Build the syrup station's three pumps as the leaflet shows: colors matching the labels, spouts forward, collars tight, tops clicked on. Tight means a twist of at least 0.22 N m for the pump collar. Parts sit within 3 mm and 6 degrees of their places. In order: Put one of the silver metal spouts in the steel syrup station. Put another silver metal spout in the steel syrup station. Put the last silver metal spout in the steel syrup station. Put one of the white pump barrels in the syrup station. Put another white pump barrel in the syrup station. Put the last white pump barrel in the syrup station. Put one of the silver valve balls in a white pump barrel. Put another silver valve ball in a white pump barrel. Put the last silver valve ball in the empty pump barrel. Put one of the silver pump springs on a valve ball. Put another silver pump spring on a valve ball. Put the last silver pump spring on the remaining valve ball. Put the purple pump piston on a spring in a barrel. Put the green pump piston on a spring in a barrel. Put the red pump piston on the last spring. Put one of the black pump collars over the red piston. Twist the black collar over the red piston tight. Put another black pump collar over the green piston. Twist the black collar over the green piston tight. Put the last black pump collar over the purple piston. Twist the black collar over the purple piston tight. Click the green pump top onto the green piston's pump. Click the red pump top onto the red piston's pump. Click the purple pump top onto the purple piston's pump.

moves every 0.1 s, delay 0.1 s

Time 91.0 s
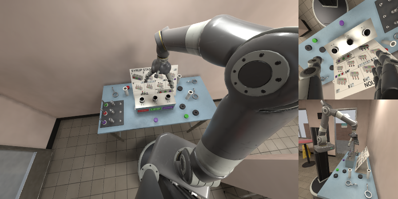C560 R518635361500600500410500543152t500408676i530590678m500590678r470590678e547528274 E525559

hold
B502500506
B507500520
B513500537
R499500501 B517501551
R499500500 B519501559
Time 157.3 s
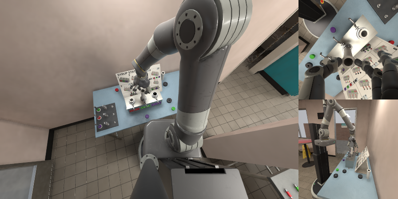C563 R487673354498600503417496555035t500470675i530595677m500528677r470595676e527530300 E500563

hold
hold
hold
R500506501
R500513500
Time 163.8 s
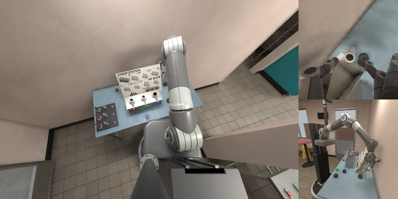C563 R540703435487599506581514443055t500460675i530624658m500538678r470624657e529581351 E500563

hold
R500506500
R500511500
R500516500
R500517500
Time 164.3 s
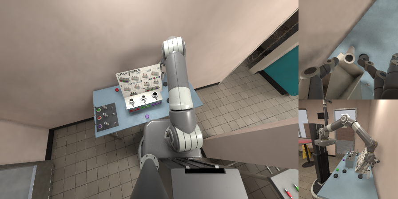C563 R540706435487599506581514443055t500460675i530624658m500538678r470624657e529583351 E500563

R500515500
R500511500t500504500m500496500
R500506500m500495500
Rt500504500m500495500
Rt500504500m500495500
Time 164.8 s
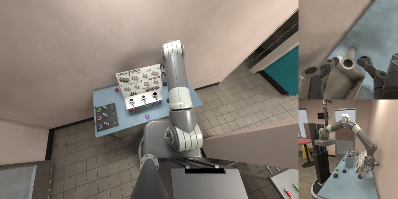C563 R540713435487599506581514443051t500461675i530624658m500536678r470624657e530587353 E500563

Rt500504500m500495500
Rt500504500m500495500
Rt500504500m500495500
Rt500504500m500495500
Rt500504500m500495500
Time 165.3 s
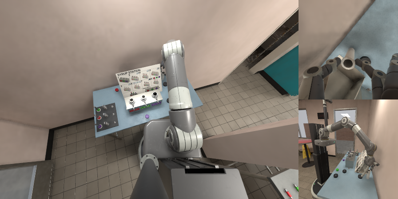C563 R540713435487599506581514443039t500467675i530624658m500529678r470624657e530587353 E500563

Rt500499500m500499500
Rt500503499i500499500m500494498r500499501
Rt500506498i500496503m500489496r500493506
R500501500t500510497i500492506m500485495
Rt500509498i500493506m500487496r500492506
Rt500509498i500495504m500487496r500492506
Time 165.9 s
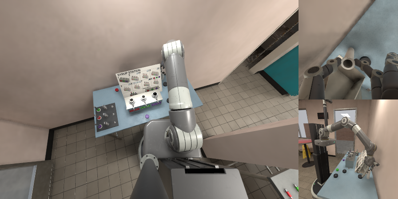C563 R540713435487599506581514443033t500469675i530614666m500525677r470619662e530587353 E500563

R502498499i500497502r500492506
R506496498i500497502r500492505
R510496497i500497502r500492505
R513497496i500497502r500492505
R514498496r500492505
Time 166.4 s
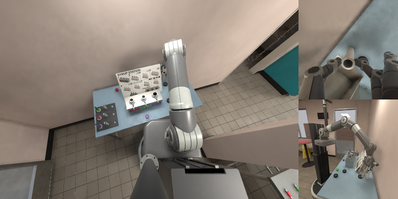C563 R543712434487599506581514443033t500469675i530609670m500525677r470607670e531586353 E500563

R514500497r500492505
R513502497
R511503497
R506503498
hold
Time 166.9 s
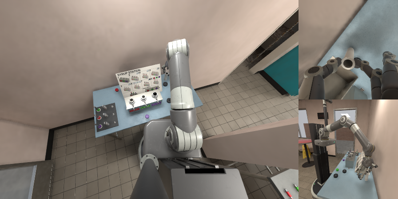C563 R549712433487599506581514443033t500469675i530607671m500525677r470598675e535585353 E500563

R501500500
hold
hold
Rt500504499m500493498
Rt500499500m500499500
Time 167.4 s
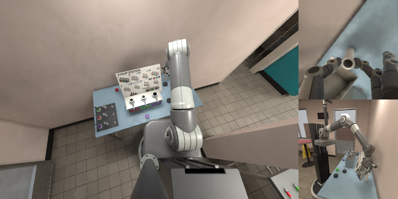C563 R550713433487599506581514443033t500469675i530607671m500525677r470598675e535585353 E500563

Rt500498500m500501500
Rt500497500m500503500
Rt500497500m500504500
Rt500492500i500505497m500510500r500508496
Rt500492500i500510493m500510500r500515491
Ri500513490r500515491
Rt500497500i500512490r500511492
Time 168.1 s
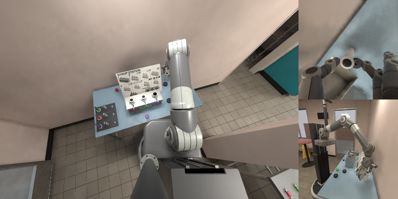C563 R550713433487599506581514443049t500462675i530611669m500535678r470605672e535585353 E500563

Ri500509493r500510492
Ri500509492r500509493
Ri500505496r500509492
Ri500503497r500506495
hold
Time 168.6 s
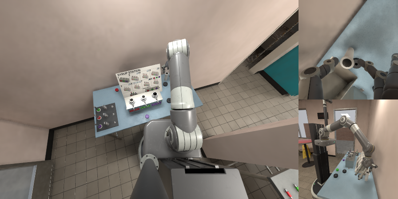C563 R550713433487599506581514443056t500459675i530624658m500538678r470621660e535585353 E500563

R500499499499500499500
R499498500499501497500
R499497500498501496500
R499496500497502495500
R499496500497502494500
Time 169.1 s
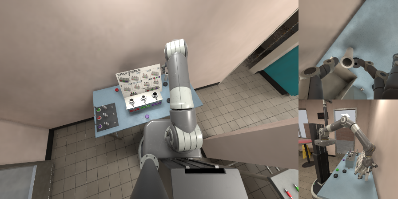C563 R550712432491599504581510442056t500459675i530624657m500538678r470625657e532586353 E500563

R499496500497502494500
R499497500497502495500
R500497500498501496500
R500498500499501497500
R500499500499500498500
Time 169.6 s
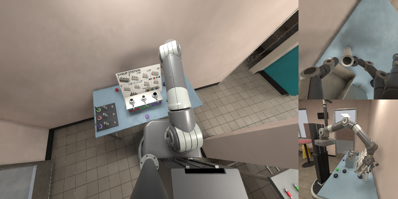C563 R550710432501600499579499439056t500459675i530624657m500538678r470625657e526588353 E500563

R499500500
R500500500500500500500
hold
hold
R499501502
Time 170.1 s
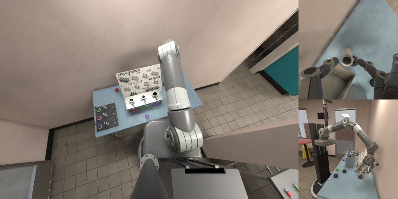C563 R550710432502600498579497439056t500459675i530624657m500538678r470625657e525588353 E500563

R499503503t500503500m500496500
R499503502t500504500m500495500
R500502500
R500501500t500504500m500495500
Rt500504500m500495500
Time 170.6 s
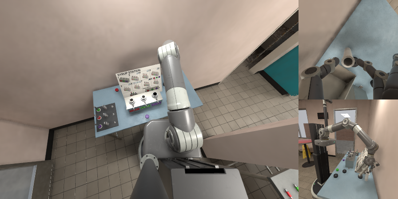C563 R549711433502600498579497439049t500462675i530624657m500534678r470625657e525590353 E500563

hold
Rt500504500m500496500
Rm500496500
Rt500504500m500496500
Rt500500501m500499500
Rt500507498i500497503m500488496r500498502
Rt500515496i500493506m500476492r500495505
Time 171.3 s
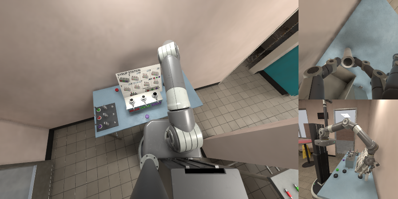C563 R549711433502600498579497439038t500467676i530624657m500529678r470625657e525590353 E500563

Rt500521493i500493506m500469487r500492507
R500499500i500492506m500471488r500492507
R500493500t500522493i500492506m500470488r500492506
R500485500t500521493i500492506r500491506
R500471499500499500500i500492505r500493505
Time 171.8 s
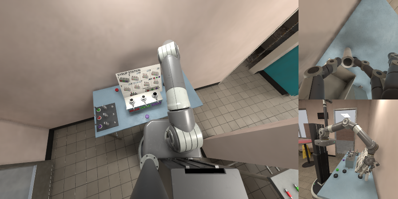C563 R549710433502600498579497439034t500468675i530615665m500526677r470616665e525589353 E500563

R500458499499498499500i500492505r500492505
R498448496498498498500i500492505r500492505
R495444491498497498500i500492505r500494503
R489444482498496498500i500492504r500495503
R485447473498496498500
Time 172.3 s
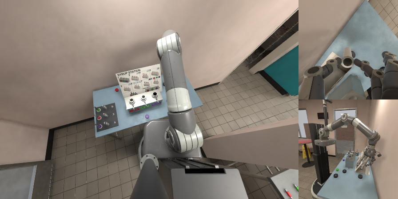C563 R548686431504600498581495442034t500468675i530603672m500526677r470604672e522575346 E500563

R479456464498496498500r500496502
R476466457497495497500i500496501r500498501
R473477452497495497500
R471486448497495497500r500498501
R470493446497495497500
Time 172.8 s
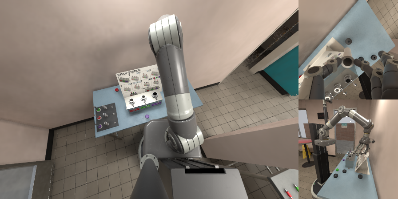C563 R537665411509600496586491449034t500468675i530595676m500526677r470600675e513551327 E500563

R470498446497496497500
R470500446497496497500
R470502447497496497500
R471503449498497498500
R474505454498497498500
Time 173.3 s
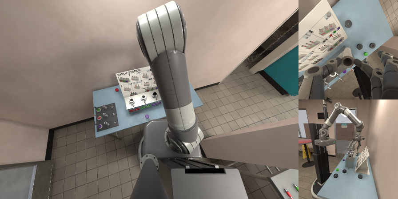C563 R520663381514599494589485457034t500468675i530594676m500526677r470598676e507538305 E500563

R480507463
R485509473498499499500
R492510485
R497510495
R500506499
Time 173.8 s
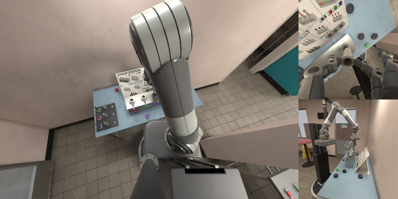C563 R510667364517598493590482460034t500468675i530594676m500526677r470598676e505533295 E500563

R500502500500500500500
hold
hold
hold
R501502500
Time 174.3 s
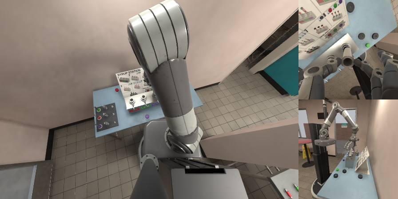C563 R510669363517598493590482461034t500468675i530594676m500526677r470598676e504534296 E500563

R501504500
R500505500
R500505501
R500505500
R501504500501500501500
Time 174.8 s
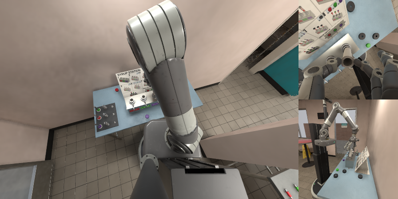C563 R510671363517598492590482460034t500468675i530594676m500526677r470598676e503535297 E500563

R502501499501500503500
R504500498501500504500
R505500498502500505500
R505500498503500506500
R506500498503500506500
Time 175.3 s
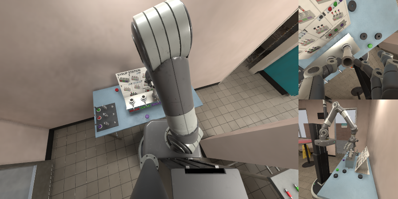C563 R511672363511599495591488460034t500468675i530594676m500526677r470598676e507534297 E500563

R507500497502500505500
R506500498502500505500
R503502498
R501504499
R500506500
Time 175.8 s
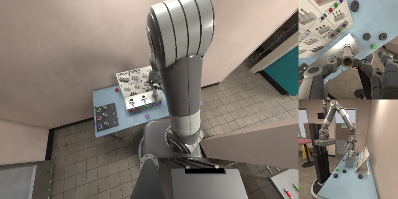C563 R514673362502600499592498460034t500468675i530594676m500526677r470598676e513531296 E500563

R500505500
hold
hold
hold
hold
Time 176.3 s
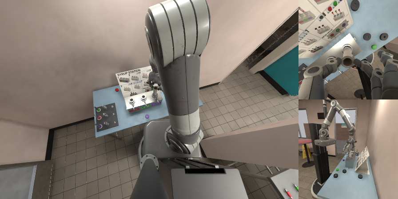C563 R514675362502600499592497460034t500468675i530594676m500526677r470598676e512532297 E500563

R500506500
R500514500
R500522500
R500526500
R501528500
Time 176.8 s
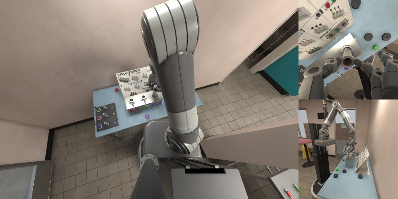C563 R514682362503600498592497460034t500468675i530594676m500526677r470598676e510534301 E500563

R500528500
R500525500
R500520500
R500514500
R500508500
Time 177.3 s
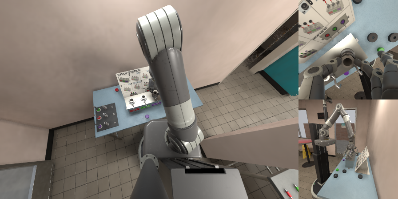C563 R514696362503600498592497460034t500468675i530594676m500526677r470598676e506542311 E500563

R500504500
hold
hold
Rt500511497m500484495
R500502500t500499500m500499500
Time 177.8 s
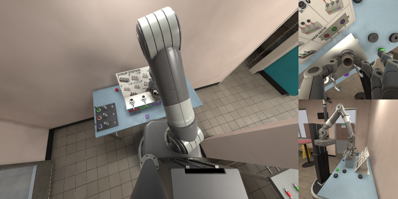C563 R514697362502600499592497460034t500468675i530594676m500526677r470598676e506543313 E500563

Rt500498500m500501500
Rt500497500m500502500
Rt500496500m500503500
Rt500493500i500509496m500508500r500508496
Rt500493500i500519490m500509500r500515491
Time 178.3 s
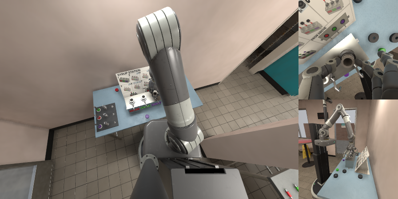C563 R514698362502600499592497460042t500465675i530594676m500530678r470598676e506543314 E500563

Rt500497500i500518490m500507500r500520487
R500499500i500516490m500503500r500517488
R500493500t500500501i500513490r500512490
R499486499i500511492r500508493
R495480496500497500500i500508494e506487484
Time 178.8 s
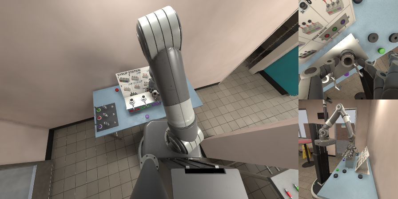C563 R514696362502600499592497460054t500460675i530619662m500538678r470620661e506542312 E500563

R489477493500494500500t500504500m500496500
R476480486500488500500t500512500i500501499m500489500
R463485478500483500500t500512500m500489500
R457491474500479500500t500511500m500489500
R456495474499476500500t500505499i500499501m500493499r500503497
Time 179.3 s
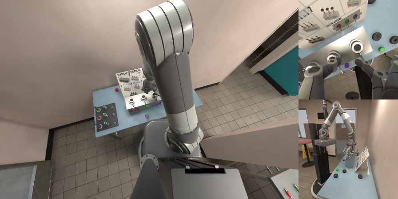C563 R501685354502600500598498481035t500470676i530624657m500528678r470620661e507535301 E500563

R457498474499474501500t500503500i500500499m500498500r500504496
R457499474500473501500t500505498i500499501m500493498r500504497
R458500475500473501500t500512497i500495504m500484495r500501499
R458500475499473501500t500502500i500501500m500497500r500504496
R459501476499473501500t500506499i500495504m500493498r500499500
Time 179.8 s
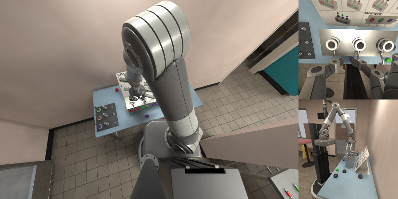C563 R477685340502600501595498532013t500479674i530622659m500515675r470621660e503533292 E500563

R459502476500473501500t500495502i500503497m500509504r500503497
R458503475500473501500r500503498
R457505474499474501500
R456508474499476501500t500497501
R456511473499478501500
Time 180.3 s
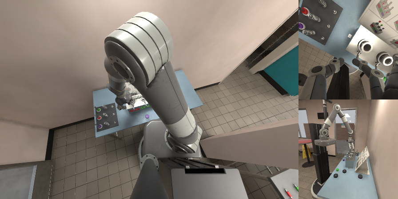C563 R453687326501600500566499575023t500476676i530624657m500522678r470625657e495536289 E500563

R455516472500481501500m500501500
R454522473500486501500
R455531474500492500500
R459539476
R468546480
